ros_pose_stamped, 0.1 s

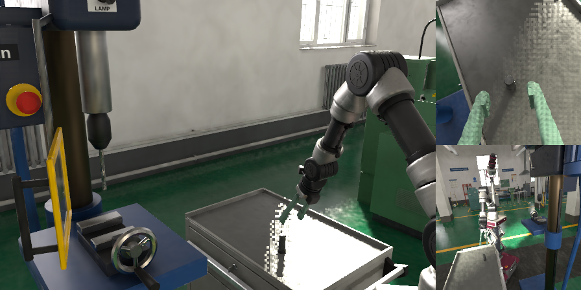R 327 -527 989, 25 -43 -86, -86 -50 0, 55. Camera 419 688 1612, 13 -95 -30, -99 -13 0
pose: {position: {x: 0.3273, y: -0.5268, z: 0.9890}, orientation: {x: 0.837, y: -0.481, z: 0.225, w: 0.130}}
gripper: {position: 0.0554}

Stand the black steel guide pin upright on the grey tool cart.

pose: {position: {x: 0.3271, y: -0.5269, z: 0.9879}, orientation: {x: 0.837, y: -0.481, z: 0.225, w: 0.129}}
